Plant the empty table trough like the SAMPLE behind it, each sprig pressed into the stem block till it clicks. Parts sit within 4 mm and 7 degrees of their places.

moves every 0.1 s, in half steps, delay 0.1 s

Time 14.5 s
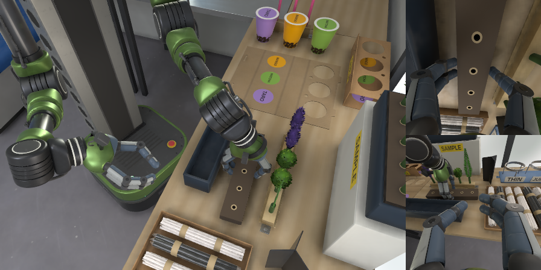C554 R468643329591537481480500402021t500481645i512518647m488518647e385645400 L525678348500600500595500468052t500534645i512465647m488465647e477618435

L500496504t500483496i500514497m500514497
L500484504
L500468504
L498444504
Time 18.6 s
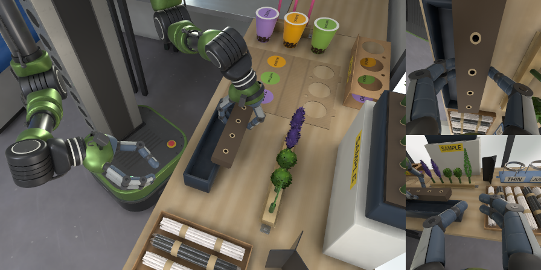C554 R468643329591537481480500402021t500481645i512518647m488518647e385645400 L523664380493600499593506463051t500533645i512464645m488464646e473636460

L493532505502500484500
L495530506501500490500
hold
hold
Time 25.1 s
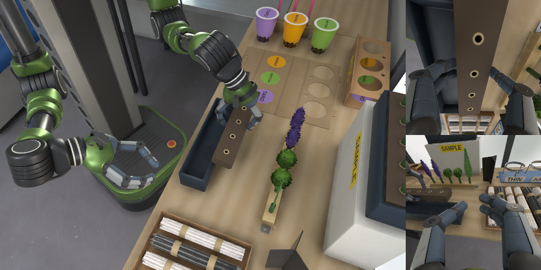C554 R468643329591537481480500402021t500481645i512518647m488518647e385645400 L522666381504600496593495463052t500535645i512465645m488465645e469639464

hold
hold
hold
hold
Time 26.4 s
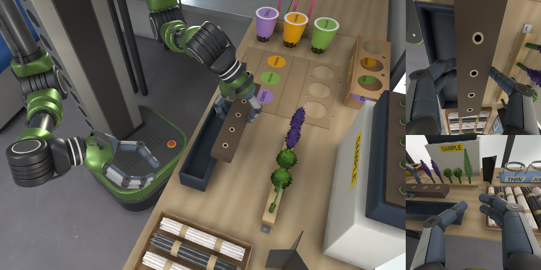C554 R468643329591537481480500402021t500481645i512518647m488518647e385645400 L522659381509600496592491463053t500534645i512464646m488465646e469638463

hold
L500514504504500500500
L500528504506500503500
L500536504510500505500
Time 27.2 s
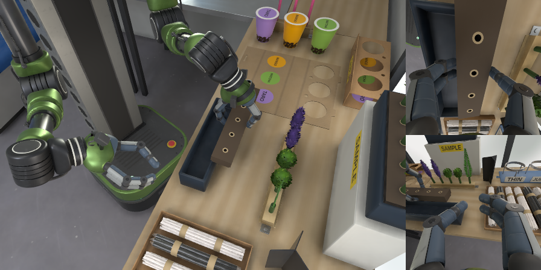C554 R469643329591537481480500402021t500481645i512518647m488518647e385645400 L522665381505600502593496463053t500534645i512464646m488465646e469638462

L502510498
L502510496
L501512494498500496500
L500514498493500493500
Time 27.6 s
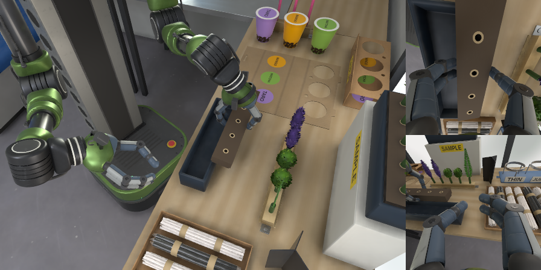C554 R468643329591537481480500402021t500481645i512518647m488518647e385645400 L522666381504600502593497463053t500535645i512465646m488465646e470637461

L496518502489500489500
L495518506487500487500
L495518508487500487500
hold
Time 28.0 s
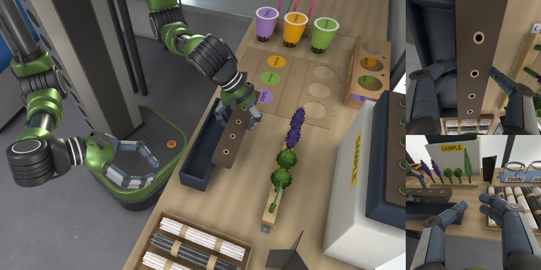C554 R468643329591537481480500402021t500481645i512518647m488518647e385645400 L522666381510599496592490463053t500535645i512465645m488465645e468639464

R502500500 L498518504495500493500
hold
hold
hold
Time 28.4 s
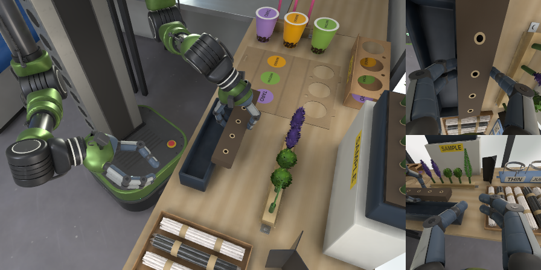C554 R468643329591537481480500402021t500481645i512518647m488518647e385645400 L522666381511599494592487463053t500535645i512465645m488465645e467640466

L500496504
L500472504
L500458502
L498450502
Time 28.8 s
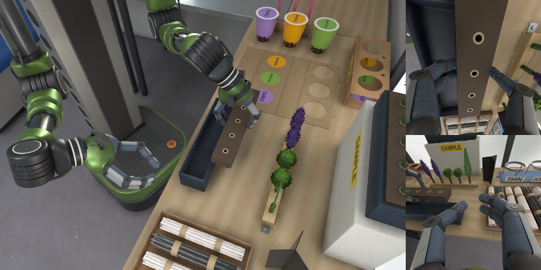C554 R469644329591537481480500402021t500481645i512518647m488518647e385645400 L522664381512599495592487463053t500535645i512464646m488465646e467640465

L498462504
L498478504
hold
hold
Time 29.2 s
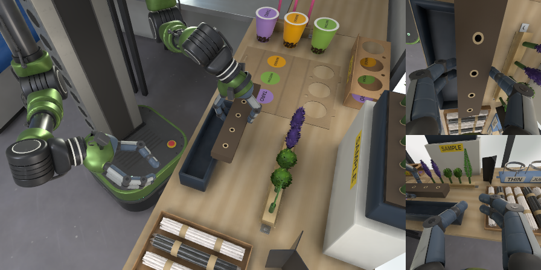C554 R468643329591537481480500402021t500481645i512518647m488518647e385645400 L522659381512599494592486464053t500534645i512464646m488464646e468639464

hold
hold
L505498490
L513500475
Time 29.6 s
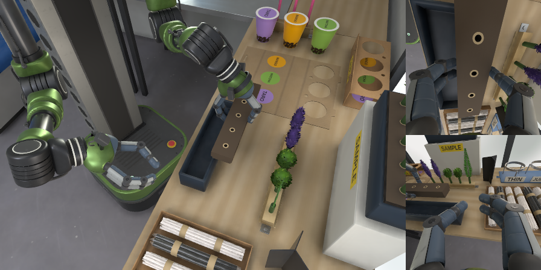C554 R469643329591537481480500402021t500481645i512518647m488518647e385645400 L522659380512599494592486464053t500534645i512464646m488464646e468639464

L523502452498500498500
L533506435498500496500
L536516429
L535530433498500496500
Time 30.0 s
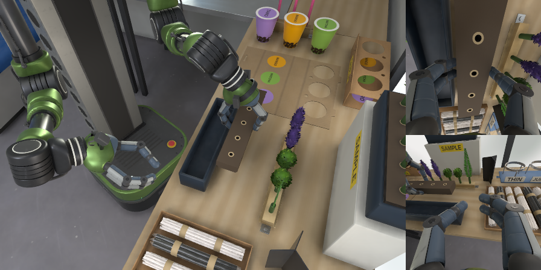C554 R469643329591537481479500402021t500481645i512518647m488518647e385645400 L527661370514599494592485464053t500534645i512464646m488464646e471635457

L526554448
L518572468498502496500
L508582483
L503580494
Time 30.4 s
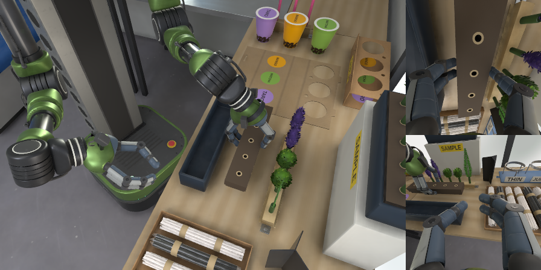C554 R469643329591537481480500402021t500481645i512518647m488518647e385645400 L530672364516599494591483463053t500534645i512464646m488464646e472633453

L500564500
L500546502t500487498i500511499m500511499
Lt500496500i500504500m500504500
L500510504t500501500i500499500m500499500
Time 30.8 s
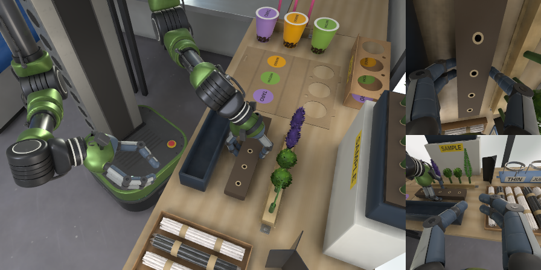C554 R469643329591537481480500402021t500481645i512518647m488518647e385645400 L530680364516599494591483463054t500535645i512464646m488464646e472633453

Lt500502500i500498500m500498500
Lt500503500i500497500m500497500
Lt500504500i500496500m500496500
Lt500509500i500493500m500493500
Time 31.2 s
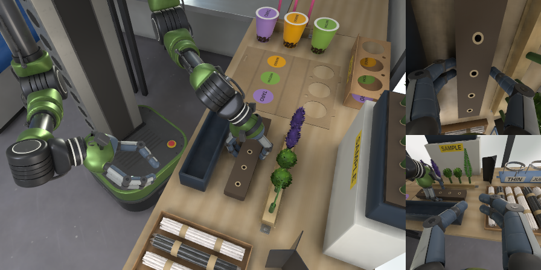C554 R468643329591537481480500402021t500481645i512518647m488518647e385645400 L530680364516599493591483463060t500538645i512461646m488461646e472634454

Lt500507500i500495500m500495500
hold
hold
L500498502500500502500
L500494500503500508500
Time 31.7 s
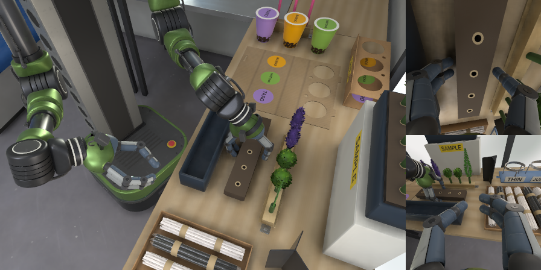C554 R469643329591537481480500402021t500481645i512518647m488518647e385645400 L530680364516599493591483463071t500545645i512456646m488456646e472634454

L502488500506498517500
L502484500510498523500
L504484502511498525500
L502486502508500519500
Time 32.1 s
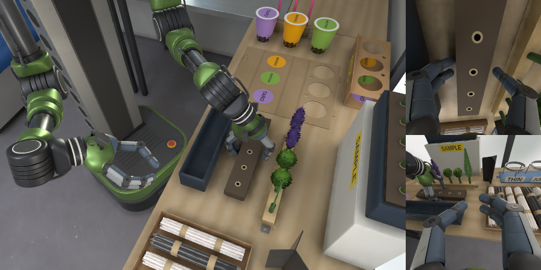C554 R469643329591537481480500402021t500481645i512518647m488518647e385645400 L531678364505600498593494463071t500545645i512456646m488456646e475630450

L500492502
hold
L500498502500500502500
hold
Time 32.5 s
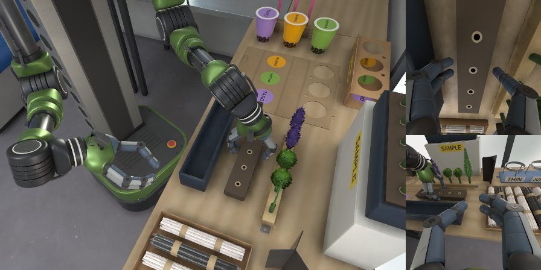C554 R469643329591537481480500402021t500481645i512518647m488518647e385645400 L530677364500600500593500463071t500545645i512456646m488456646e477629448

hold
L500500502t500495500i500505500m500505500
hold
Lt500495500i500505500m500505500
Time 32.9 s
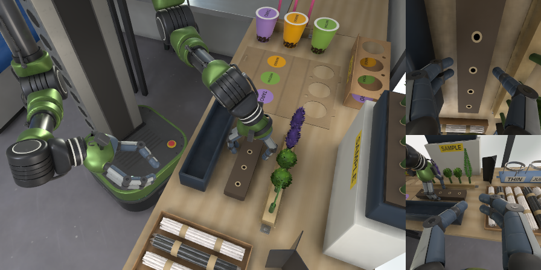C554 R469643329591537481480500402021t500481645i512518647m488518647e385645400 L530678364500600500593500463065t500542645i512459646m488459646e477629448

L500500504t500495500i500505500m500505500
Lt500495500i500505500m500505500
Lt500495500i500505500m500505500
Lt500495500i500505500m500505500
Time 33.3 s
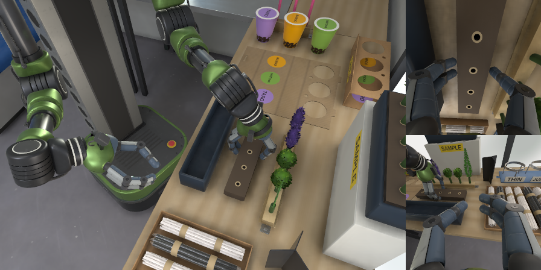C554 R469643329591537481480500402021t500481645i512518647m488518647e385645400 L530678364500600500593500463056t500537645i512464646m488464646e477629448

Lt500500501i500501500m500500501
Lt500494499i500504499m500504499
Lt500487498i500509499m500509499
Lt500482496i500513498m500513498
L500496502m500513498
L498482502t500483496i500514498m500514498
L498464502
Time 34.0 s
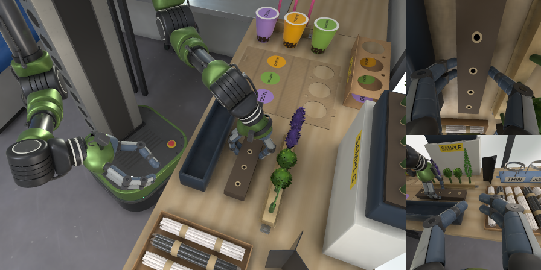C554 R469643329591537481480500402021t500481645i512518647m488518647e385645400 L530678364500600500593500463052t500534645i512465646m488465646e477629448

L496434504m500514497
L489412507
L472406513
L451416521
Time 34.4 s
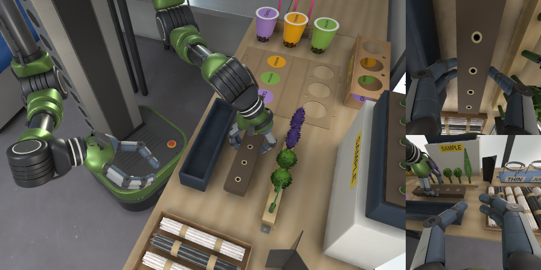C554 R469643329591537481480500402021t500481645i512518647m488518647e385645400 L529668364500600500593500463051t500534645i512466647m488465647e477629448

L424440532
L401462541
L393482545
L396494545
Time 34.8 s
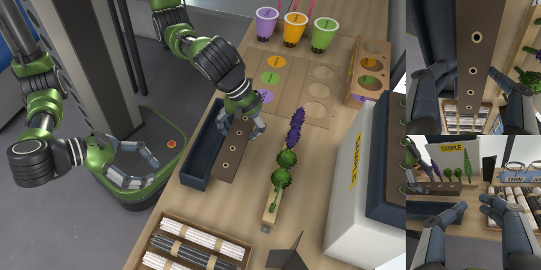C554 R469643329591537481480500402021t500481645i512518647m488518647e385645400 L517658369500600499593499463051t500534645i512466647m488465646e470633452

L415500537
L439500527
L464500516
hold
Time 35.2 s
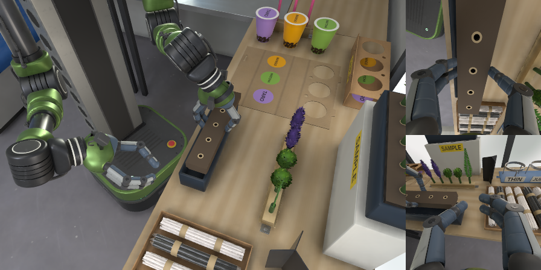C554 R468643329591537481480500402021t500481645i512518647m488518647e385645400 L504658374500600499593499463051t500534645i512466647m488465646e465637457

hold
hold
hold
L500508502501500508500
L500520500500500514500
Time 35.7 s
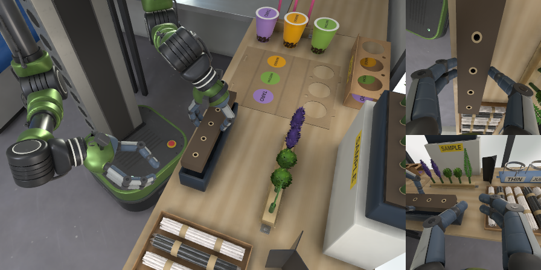C554 R469643329591537481480500402021t500481645i512518647m488518647e385645400 L503659375499600500593501463051t500534645i512466647m488465646e465637458

L502526500500500518500
L502528500500500518500
L502524502
L502520502
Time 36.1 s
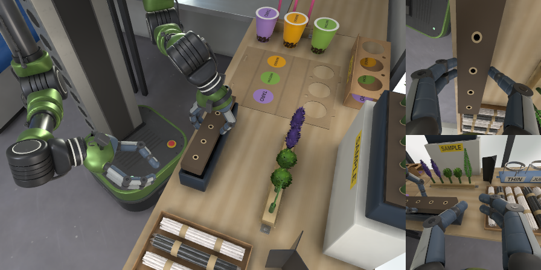C554 R469643329591537481480500402021t500481645i512518647m488518647e385645400 L503663374491600500593509463051t500534645i512466647m488465646e467636457

L504514502
L506508505
L506504505
L503502506498500498500
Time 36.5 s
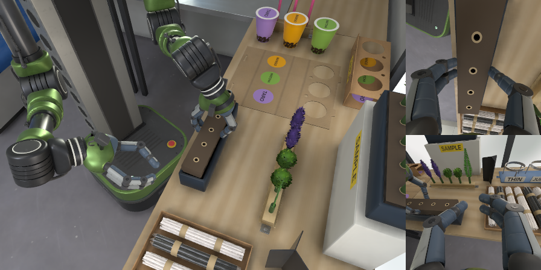C554 R468643329591537481480500402021t500481645i512518647m488518647e385645400 L504665374489599500592510463051t500534645i512465647m488465646e467637458

L501504506499500492500
L497506506500500486500
L494512503502500482500
L494518503502500482500
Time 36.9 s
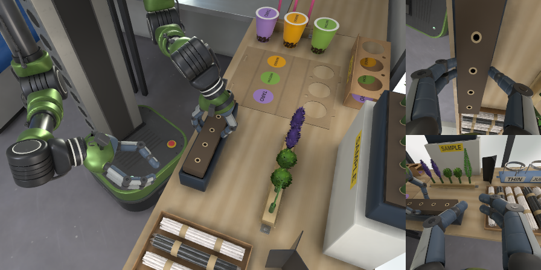C554 R468643329591537481480500402021t500481645i512518647m488518647e385645400 L504666375494600500593506463051t500534645i512465647m488465646e465638459

hold
L498508504
hold
hold
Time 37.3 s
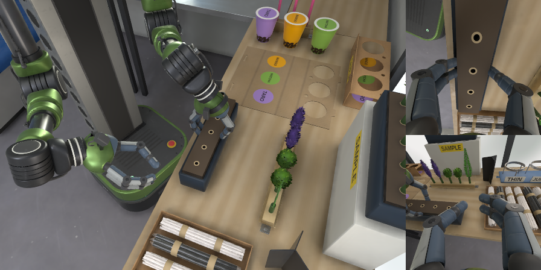C554 R468643329591537481480500402021t500481645i512518647m488518647e385645400 L503668375500600501593500463051t500534645i512466647m488466646e464638460

R503502508 L500500502t500487497i500511498m500511498
R508504517 L500496502t500496500i500504500m500504500
R515512530500502500500 L500494504t500501500i500499500m500499500
R521518545 L500492504498500498500t500502500i500498500m500498500
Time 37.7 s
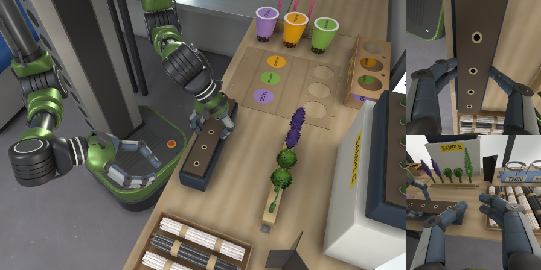C554 R470645331591537481479500402021t500481645i512518647m488518647e384645402 L503668375500600501593500464054t500536646i512464647m488464647e464638460

R529528562500504500500 L500482504496500498500t500503500i500496500m500496500
R538534577498506500500 L500472504490498497500t500504500i500496500m500496500
R545540589498506498500 L500460504480494502500t500507500i500493500m500494500
R550544596498506498500 L501452508465486506500i500495500m500495500
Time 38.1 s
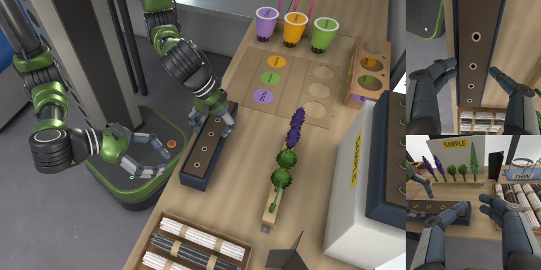C554 R476650343590537478476500403021t500481645i512518647m488518647e381646411 L503663375501600494594498465064t500541645i512459647m488460647e464638461

R554544594 L503452512450472519500
R557542587500506498500 L504454517438460529500t500495500i500505500m500505500
R563536567 L506460523433452541500t500488500i500512500m500512500
R571530546500504500500 L507464529432446547500t500488500i500512500m500512500
